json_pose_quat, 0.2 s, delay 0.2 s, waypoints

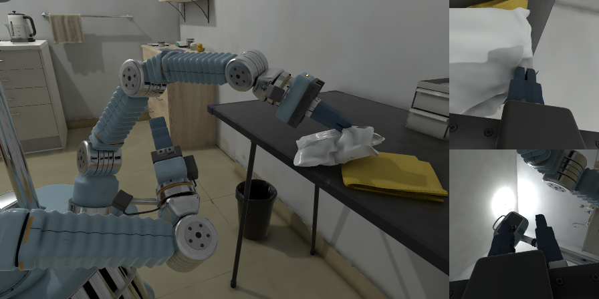R 449 -18 910, -57 61 55, -25 50 -83, 30. L 780 104 926, 92 -13 -38, 37 -5 93, 2. Camera 741 -458 1104, -31 86 -41, 94 34 1
{"right": {"position": [0.449, -0.018, 0.910], "rotation": [0.841, -0.428, -0.209, 0.258], "gripper": 0.030}, "left": {"position": [0.780, 0.104, 0.926], "rotation": [0.421, 0.627, 0.544, 0.367], "gripper": 0.002}}

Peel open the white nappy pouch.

{"right": {"position": [0.448, -0.017, 0.910], "rotation": [0.838, -0.430, -0.210, 0.261]}, "left": {"position": [0.792, 0.100, 0.907], "gripper": 0.000}}
